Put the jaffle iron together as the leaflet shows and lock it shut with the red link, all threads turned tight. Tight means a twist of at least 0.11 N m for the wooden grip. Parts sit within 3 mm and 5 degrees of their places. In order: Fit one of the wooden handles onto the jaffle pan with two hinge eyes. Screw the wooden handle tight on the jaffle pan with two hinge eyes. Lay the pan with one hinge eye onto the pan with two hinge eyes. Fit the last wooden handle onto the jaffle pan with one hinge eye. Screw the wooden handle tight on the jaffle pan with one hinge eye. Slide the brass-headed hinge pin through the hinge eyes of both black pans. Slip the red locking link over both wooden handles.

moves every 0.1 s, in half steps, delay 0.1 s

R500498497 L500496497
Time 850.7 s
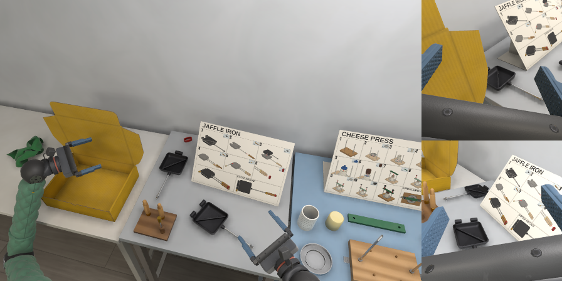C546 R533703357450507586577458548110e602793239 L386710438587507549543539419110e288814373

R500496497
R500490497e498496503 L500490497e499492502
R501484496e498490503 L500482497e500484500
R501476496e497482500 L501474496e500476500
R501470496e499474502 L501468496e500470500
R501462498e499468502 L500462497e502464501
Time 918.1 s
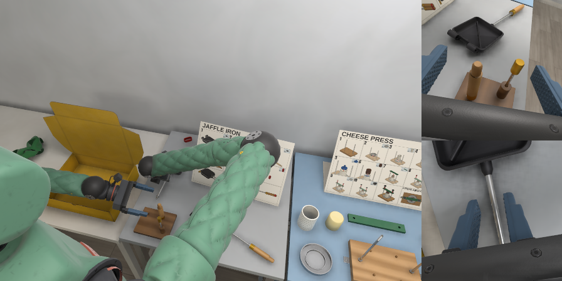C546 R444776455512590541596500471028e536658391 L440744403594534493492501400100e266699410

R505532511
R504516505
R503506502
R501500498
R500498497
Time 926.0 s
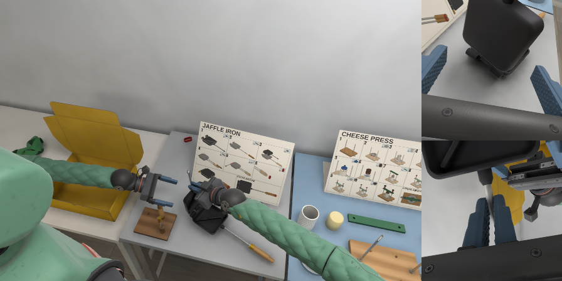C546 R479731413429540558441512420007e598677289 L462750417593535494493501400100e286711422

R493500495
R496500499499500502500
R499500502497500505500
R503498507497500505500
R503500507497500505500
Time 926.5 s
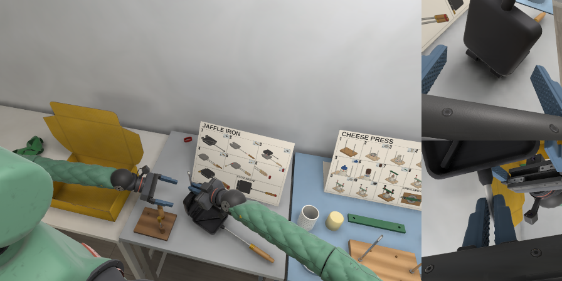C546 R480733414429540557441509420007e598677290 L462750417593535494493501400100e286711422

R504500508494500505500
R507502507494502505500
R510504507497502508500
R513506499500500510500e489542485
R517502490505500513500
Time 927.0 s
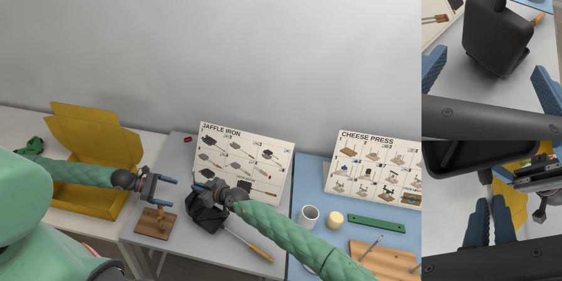C546 R482735416426539555440501420008e597682288 L462750417593535494493501400100e286711422

R521498483511500515500
R525500478513500516500e475580434
R526500477513500519500e473574437
R524498480513500519500e471570443
R524502480513500519500e467570446
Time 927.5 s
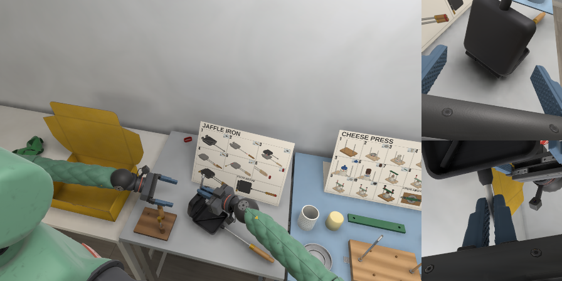C546 R488736412422523558441500420008e593696274 L462750417593535494493501400100e286711422

R527502479515500520500e463570445
R530506475518500523500e460568445
R532510471519500525500e459564450
R534512472521502527500
R529512476518502523500
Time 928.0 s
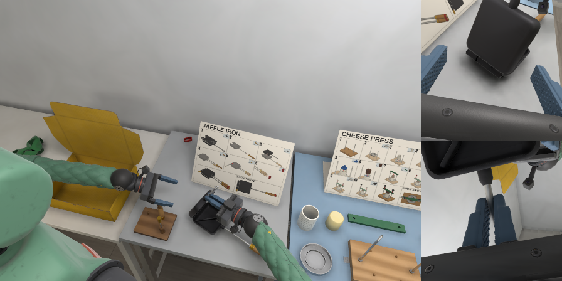C546 R497739405420496560440501420008e582715256 L462750417593535494493501400100e286711422

R523508482513500516500
R512504489508500510500
hold
hold
hold
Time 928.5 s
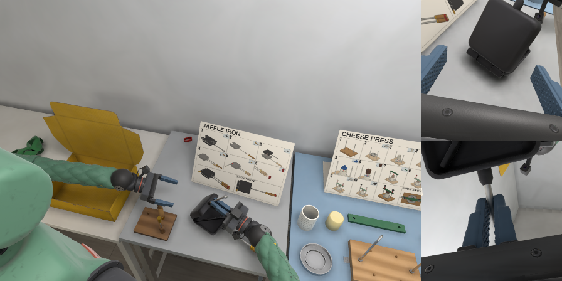C546 R500741403421486559440500420008e577721251 L462750417593535494493501400100e286711423

L509492494500500497460
L523482492502504494460
L546468483505508486460
L567456474505510479460
L585448459507514473462
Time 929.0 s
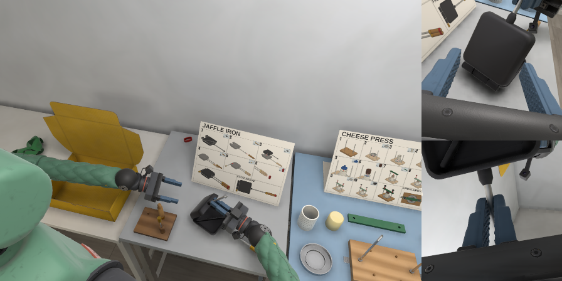C546 R500741403421486559440500420007e577721251 L471745414596527490489504401056e293714425

L595442451508518471500
L597440448509520472500
L598438447509520472500
L589444452507518476500
L580450458507516480500
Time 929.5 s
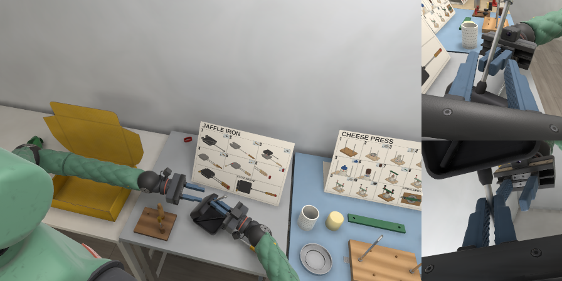C546 R500741403421485559440500420007e577721251 L496730401597504475474516405032e320716438

L568462469505512486500
L556474476503508492500e577492527
L541484483
L529492486
L517496493
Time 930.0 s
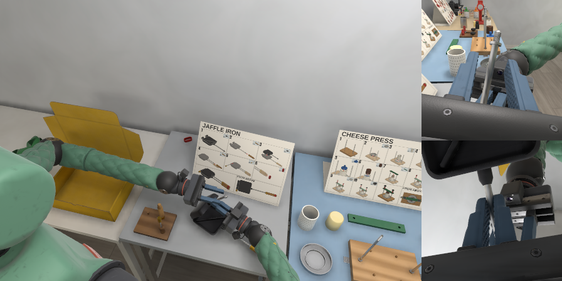C546 R500741403421485559440500420007e577721251 L511725396595499469470520407032e336717442

L509498494
L502498497
hold
hold
hold
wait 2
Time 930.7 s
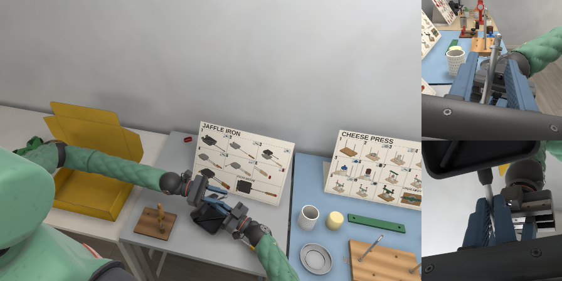C546 R500741403421486559440500420007e577721251 L513725395595499469470520407032e338718442

L496496499
hold
hold
hold
L497496498501500498468
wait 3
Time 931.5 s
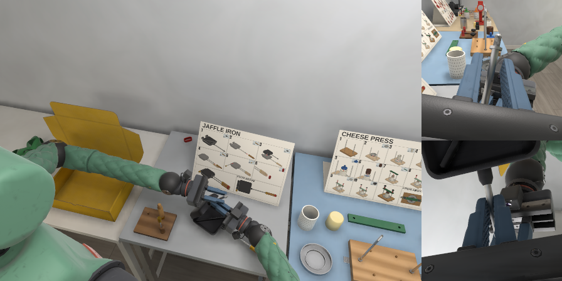C546 R500741403421486559440500420008e577721251 L512725395595498469470520407008e338718442

hold
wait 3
R497498498498500499536
hold
hold
hold
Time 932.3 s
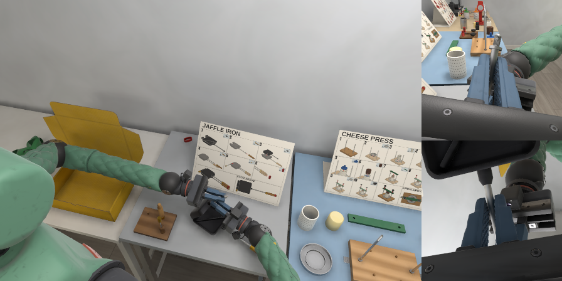C546 R500741403421486559440500420031e578721251 L512725395595499469470520407008e338718442

hold
R497496500
hold
hold
R501498496
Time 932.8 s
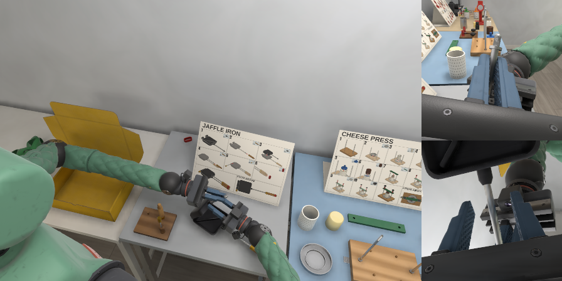C546 R500741403421486559440500420043e578721252 L512725395595499469470520407008e338718442

R509498491
R519496484502500497500
R530494475505498493500
R537492467510498482500
R541488465516496467500
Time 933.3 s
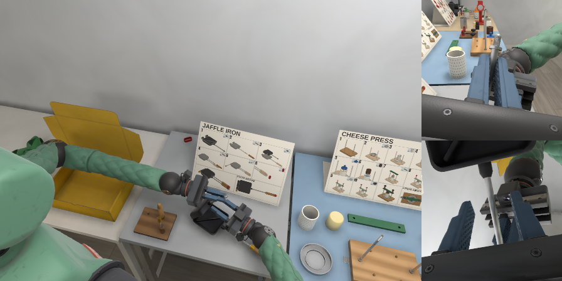C546 R504741400420487559440502420043e579717249 L512725395595499469470520407008e338718442

R541482465523492450500
R540478467532488437500
R539478469535484432500
R541478470539480430500
R542478471541476431500 L498498496
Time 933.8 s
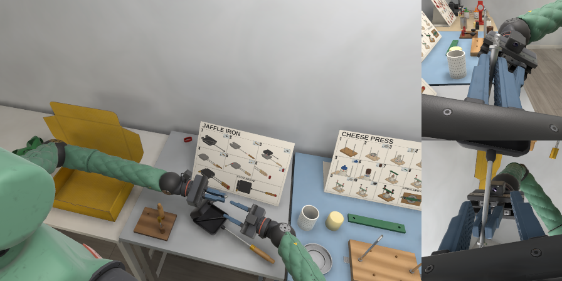C546 R517737390415516551462550422043e590694242 L512725395595499469470520407008e338718442

R544478472540472433500 L503504492503498502500
R545480470539468434500 L514514483509498509500
R543482466537466436500 L528528473513500516500
R542482464536462438500 L538540466517500524500
R542486461535460439500 L541544465519500525500
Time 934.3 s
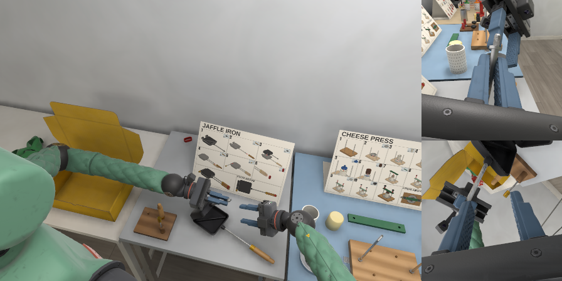C546 R529732382423549540522580445043e594678238 L517730391595510470468525408008e344723440

R538488456533454438500 L538548466521500527500e570508500
R533488450530452440500 L537548467519500525500e573500504
R527490443527450443500 L535550471519500525500
R524492434526446442500 L532556471521500527500
R516494431519448445500 L529558472521500527500
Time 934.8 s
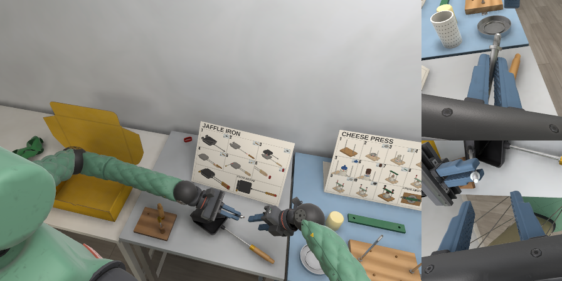C546 R539730370442577529577562489043e594664231 L527744384589538475461533414008e361725439

R511496432514452451500 L527558475518500527500e578490503
R504498445509462462500 L523560477518500527500e577486505
R503498461506474475500 L520564482519500525500e575488501
R498498479502486487500 L516566484521500527500
R497498491501494496500 L512566486519500525500
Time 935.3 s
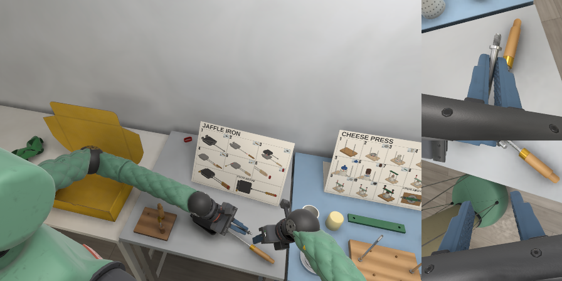C546 R542730356464591521592531524043e593655225 L533761379576563485452538421008e378723439

L509558491516500523500
L503548495513500519500
L499536494510500514500
L498522496506500509500
L498508496502500504500
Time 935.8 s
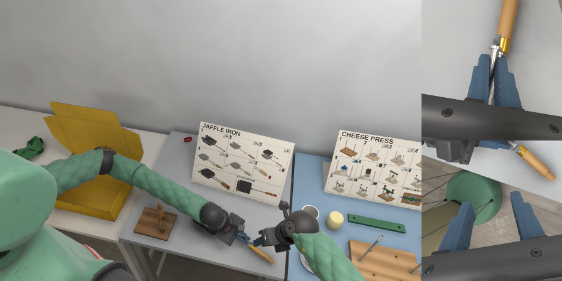C546 R541730355464591521592531525043e593655225 L535774378564577494445539426008e387722437

L497502498502500501500
hold
hold
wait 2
R497498500
hold
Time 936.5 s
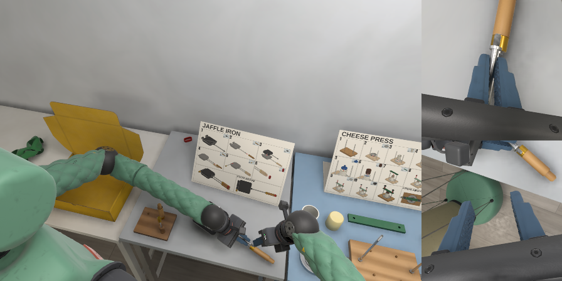C546 R541730355464591521592531525043e593655225 L535776377562578495444539427008e389722437

hold
hold
L497498500500498500524
hold
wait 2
L498496499
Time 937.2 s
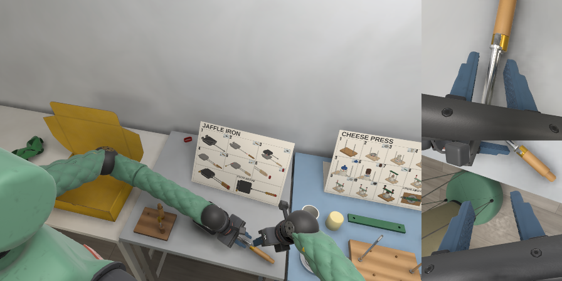C546 R541730356464591521592531525043e593655225 L535776378562578495445539426032e389722437

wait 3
L494494498
L491488499
L482476502e496484512
L469462505
R493498503 L458452515
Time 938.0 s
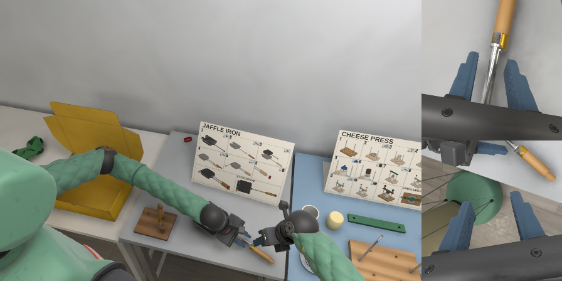C546 R541730355464591521592531525043e593655225 L533773378562578495445539426032e386720439

R483500507500500497500 L449444528
R465506519496500495500 L441442546
R442512530493502493500 L434440564e433444544
R423520544492502490500 L432440572e428436545
R407524552492500490500 L432440577e424436539
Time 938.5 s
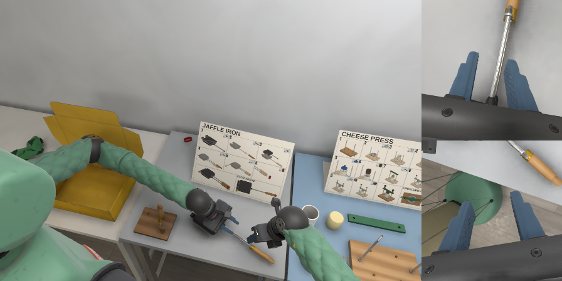C546 R533733360467593518593528524043e595671236 L519759389562578495445539426032e369708449

R403524555492500490500 L433444575e424440532
R401528555492502487500 L435442576e423436529
R401528555492502487500 L436442577e424436525
R397528553494500488500 L435442579e422434521
R400526552494500488500 L437444580
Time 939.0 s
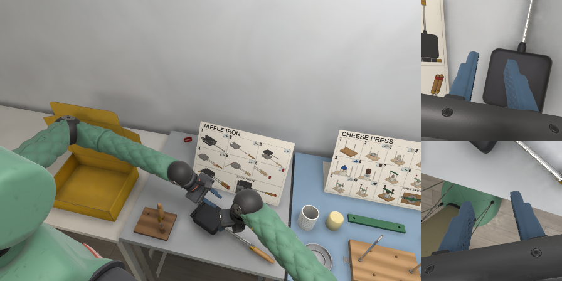C546 R508740375477597511596520521043e591701269 L502744410562578495445539426032e347692456

R400526552494500488500 L438444581
R397524553492500490500 L439446584
R396522552494500488500 L442444586
R397518550494498488500 L447450580e438446501
R394514548495498489500 L453454574e447450499
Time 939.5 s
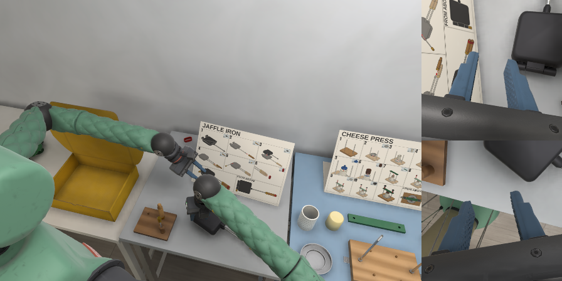C546 R482747390487599505597512520043e575721305 L487730432562578495445539426032e327677457

R395508546495500489500e438514635 L464464555500502500500
R394504543495498489500e454470651 L478474536
R402500539497498491500e458452644 L489486519
R410496535497498491500e456450630 L497494508
R430494524497500493500e462454600
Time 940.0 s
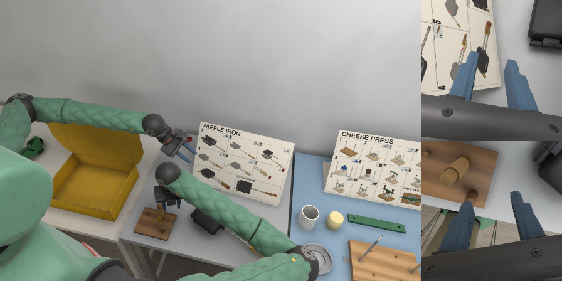C546 R457750401496600501598504521043e564719335 L480724444562578494444539427032e320671457

R454494514498500496500e476462569 L502496494
R477496506e488478535
hold
hold
hold
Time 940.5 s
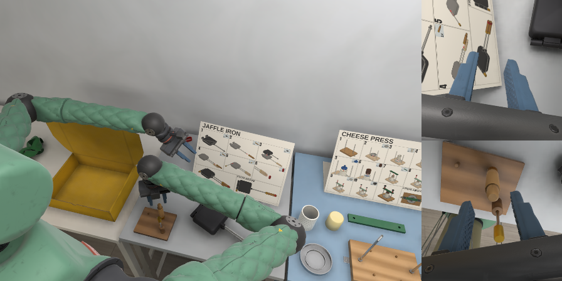C546 R446749405500600499598501521043e558711351 L480724444562578495444539427032e321671457

R500498497
hold
hold
R502498497 L503498495
R503498495
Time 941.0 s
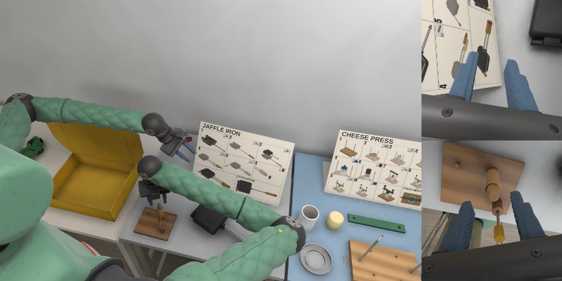C546 R446749405500600499598501522043e558711351 L479724444562578495444539427032e320671457

L503498495
L502498497
hold
hold
R500504497501500498500
R501514498
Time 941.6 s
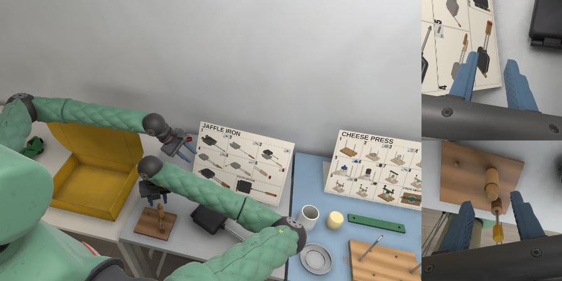C546 R446749405500600499598501521043e558711350 L480724444562578495444539427032e321671457

R501530498
R501542498503500500500
R500550497
R500554497
R501548498
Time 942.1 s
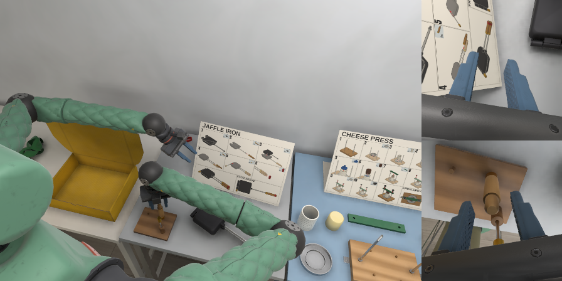C546 R446758405501600500598499522043e557714348 L480724444562578495444539427032e321671457

R501536498
R501522498
R500510497
hold
hold
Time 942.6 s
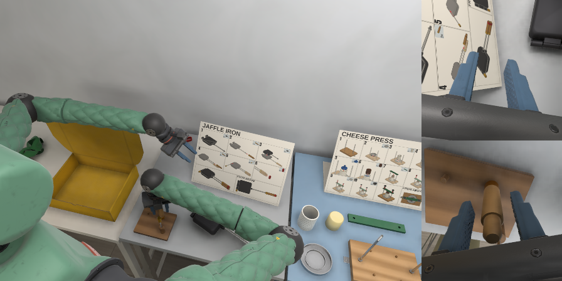C546 R446767405501600500598499522043e556718346 L480724444562578495444539427032e321671457

hold
hold
R502498497
hold
hold
R501496498
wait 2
R501498498500500500460
R501498498500500500460
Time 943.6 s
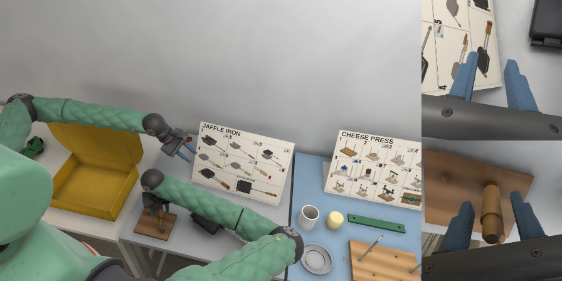C546 R447767406501600500598499522043e557718346 L480724444562578495444539427032e321671457

R501498496500500500460
R501498496500500500475
hold
hold
hold
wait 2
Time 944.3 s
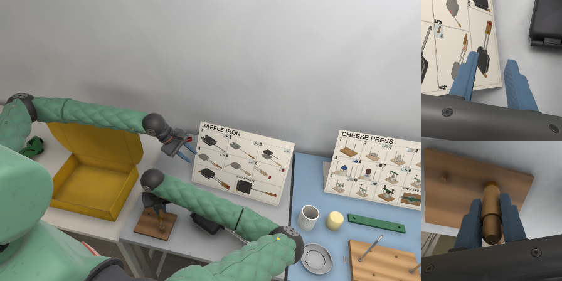C546 R447767405500600500598500522020e557718346 L480724444562578495444539427032e321671457

hold
R501496498
R501490498
R500478497
R500462497
R502446497500498500500
R515436493503492502500
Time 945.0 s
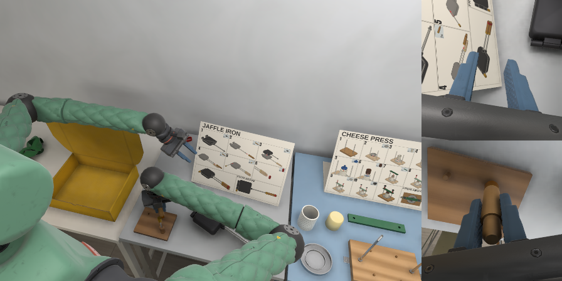C546 R447762406501600500598499522020e557715347 L480724444562578495444539427032e321671457

R531434490505484506500
R555442484508470510500
R576450478512456514500 L502498494
R594456473517448514500 L503502485
R604456470521444515500 L506506475501498498500
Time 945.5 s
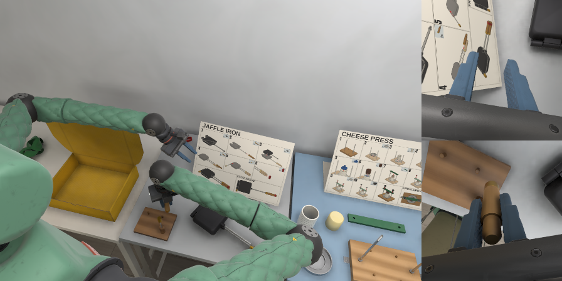C546 R457749403493600506591504542020e570706339 L480724444562578494444539427032e321671457

R603458467523442516500 L512516455503496495500
R602458466524442514500 L517526437505496496500
R600456465526442511500e570430354 L529536420505498496500
R601454463529444511500e559426349 L539542415503498495500
R600456462532446510500e544428346 L547546416503498495500
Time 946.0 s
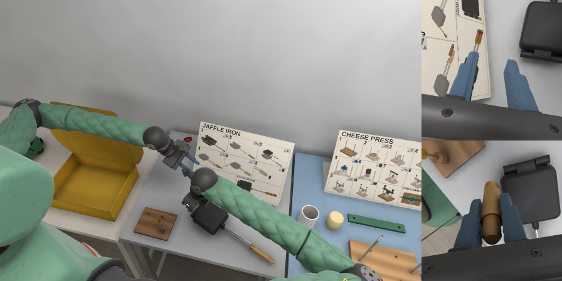C546 R487736394473594520553498585020e596685294 L485731429565576498447543427032e328682456

R598456461535446510500 L552546419503498495500
R597456458536448508500 L557546422
R596458457537450506500 L560546425e587562490
R593458458538454505500 L558544431e588554489
R590462458539456503500 L556544434499500502500e586552485
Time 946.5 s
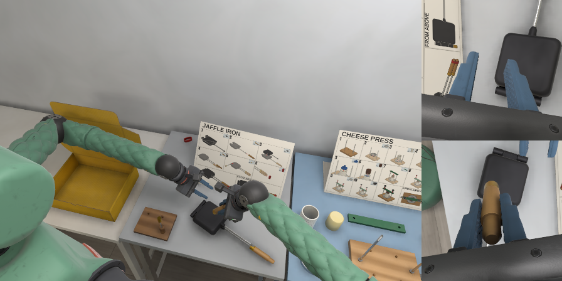C546 R513726383454583531512470595020e600667253 L500744408567575500449546427032e349699453

R587464459539460500500 L556542437e584550481
R586466457540462499500 L556542437497500500500e584546478
R581472457540466499500 L552542439496502502500
R584474453543468498500 L553542437497502505500
R582478455544470496500 L552540436497502505500
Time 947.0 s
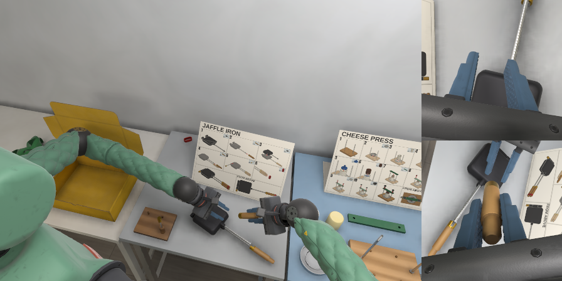C546 R536718372442570542482439577020e594651225 L516756392565576498448543426032e369711448

R579480457542472495500 L548536438495504504500
R568484462537476496500 L539534447495504504500
R545488473527484497500 L526522462498502503500e550512484
R526492484517490497500 L514512476
R510494492
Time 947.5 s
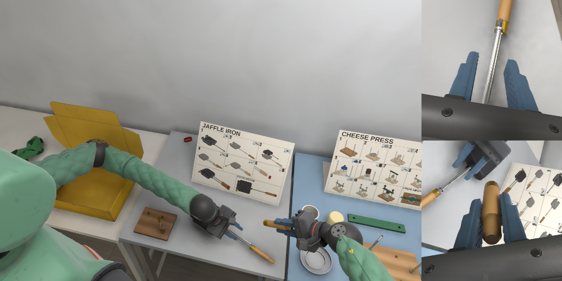C546 R554714362435557549467420550020e589643214 L527765379562579494444538426032e382717442

L497498498
hold
hold
hold
hold
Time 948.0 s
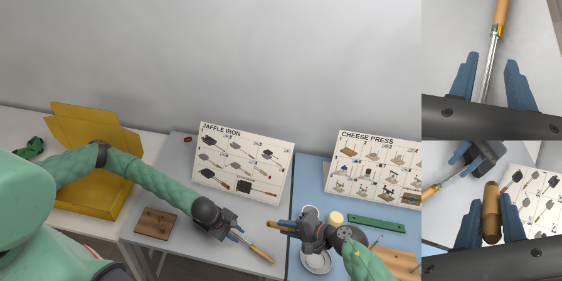C546 R555714362434557550466419548020e589642214 L527765378562578494444538426032e383717442

R493498500 L497496500
L496496502
hold
hold
hold
L501502498
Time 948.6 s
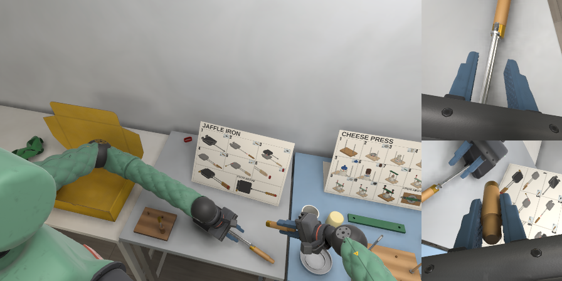C546 R555714362434557549466419548020e589643214 L527765378562578494444538426032e382717442

L505508496499502502500
L512518496
L518524495
L521530495498502499500
L522530493
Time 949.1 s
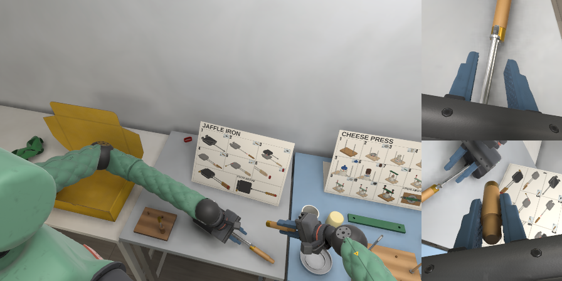C546 R555714362434557549466419548020e589643214 L531770378561579493443537427032e386719440

L518526495
L513518495
L508510499
L504506498
hold
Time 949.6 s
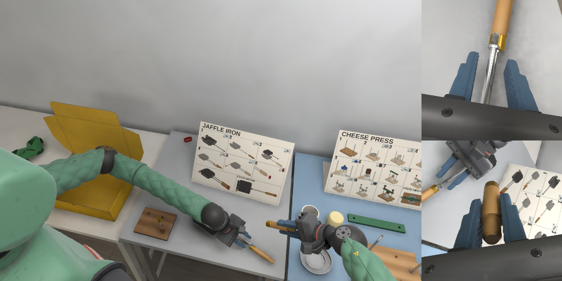C546 R555714362434557549466419548020e589643214 L535776377561579492443537427032e388722437

hold
hold
L497498500500500500468
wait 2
L497496498
hold
